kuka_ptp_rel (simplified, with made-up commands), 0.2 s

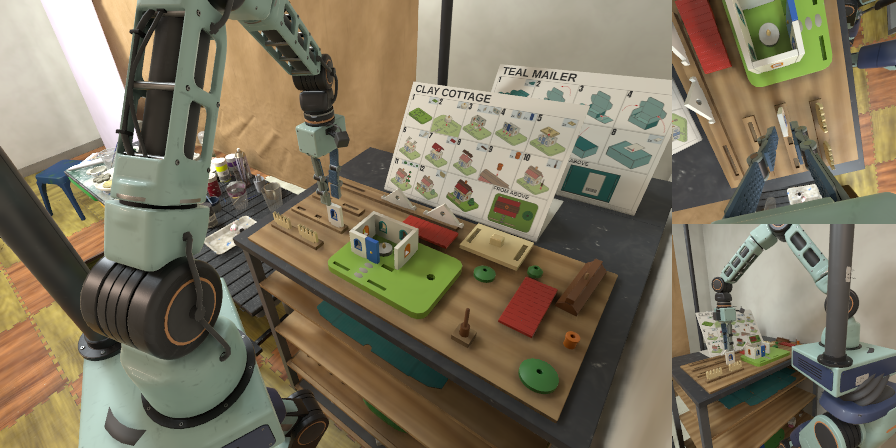R joints -39 31 6 99 -4 50 116, 394 350 114, 0 0 -100, -93 -36 0, 24. Torso joints 309. Base. Camera 113 -353 598, 30 74 -61, 89 -45 -11

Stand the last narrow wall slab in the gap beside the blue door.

PTP_REL {A1 -0.07, A2 0.72, A3 -0.09, A4 0.15, A5 -0.07, A6 -0.85, A7 0.05}
